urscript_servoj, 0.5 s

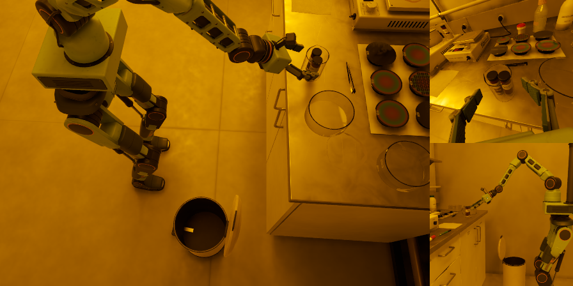R joints 32 46 30 111 150 22 -7, 697 26 977, 77 30 -56, 36 -93 0, 103. Torso joints 410. Camera 473 -618 1772, -5 40 -91, 100 7 -3
servoj([0.5528, 0.8116, 0.5274, 1.9399, 2.6104, 0.3919, -0.1204])
rq_move(65)
set_torso([0.410])

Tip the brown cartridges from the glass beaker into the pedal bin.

servoj([0.4205, 0.9025, 0.4323, 1.7991, 2.6035, 0.3904, -0.0595])
rq_move(82)
